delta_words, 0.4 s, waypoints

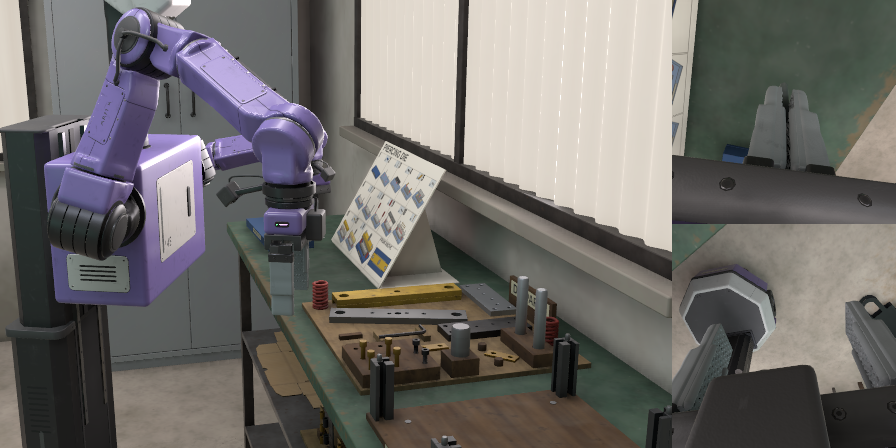R -62 382 1114, 0 100 0, -15 0 -99, 94. L -65 518 2031, 1 100 -1, -92 1 -39, 7. Base. Camera 1404, 0 25 97, 100 0 0

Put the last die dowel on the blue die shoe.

R right 0 L left 66 down 13 away 148 tipaway 1 ccw 20 close 7 B500500500
